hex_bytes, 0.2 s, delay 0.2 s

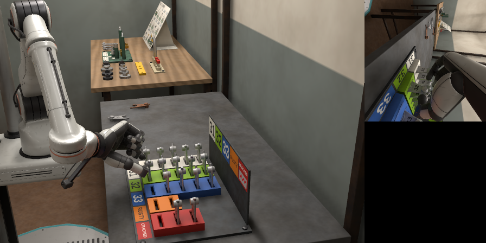R -116 589 1109, 80 56 20, -20 -6 98, 29, tips 23 31 157, 23 101 157, 9 61 101, -14 58 88, -31 57 78. Base. Camera 665, -1 38 92, 100 2 0

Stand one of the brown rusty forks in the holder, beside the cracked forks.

873A06803847A238F2C968008008008008008008008008008017FD80F800800800800800800
